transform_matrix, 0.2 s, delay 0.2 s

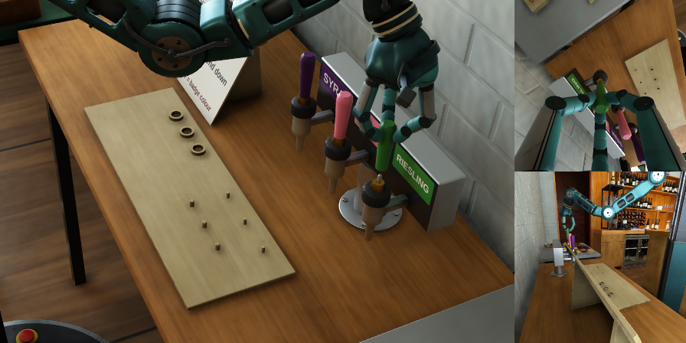R 633 141 289, 0 0 -100, -96 29 0, 18, tips 0 -16 151, 15 9 151, -15 9 151. Base. Camera 709 -799 1010, -20 72 -66, 95 30 4
matrix: -0.286 -0.958 0.001 0.633 -0.958 0.286 -0.002 0.141 0.001 -0.001 -1.000 0.289; gripper: 0.018; thumb: 0.000 -0.016 0.151; index: 0.015 0.009 0.151; middle: -0.015 0.009 0.151
base: 0.000 0.000 0.000

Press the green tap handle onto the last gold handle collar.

matrix: -0.286 -0.958 0.002 0.634 -0.958 0.286 -0.001 0.141 0.001 -0.003 -1.000 0.277; gripper: 0.003; thumb: 0.000 0.006 0.137; index: -0.013 -0.008 0.130; middle: 0.014 -0.009 0.129
